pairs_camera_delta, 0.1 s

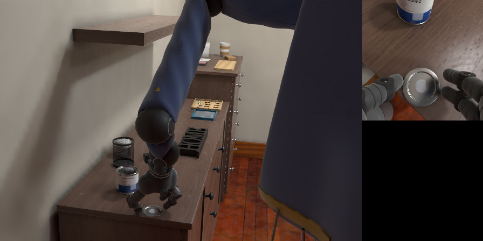R -86 249 1181, -17 64 75, 90 -21 38, 60, tips 0 -42 177, 15 41 178, -15 41 178. Camera 628, 4 -95 -31

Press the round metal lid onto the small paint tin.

position x=+0 y=+1 z=+0 rotation rx=+0.1 ry=+0.0 rz=-0.1 grip=-5 thumb thumb_x=+0 thumb_y=+4 thumb_z=+0 index index_x=+0 index_y=-5 index_z=+0 middle middle_x=+0 middle_y=-5 middle_z=+0
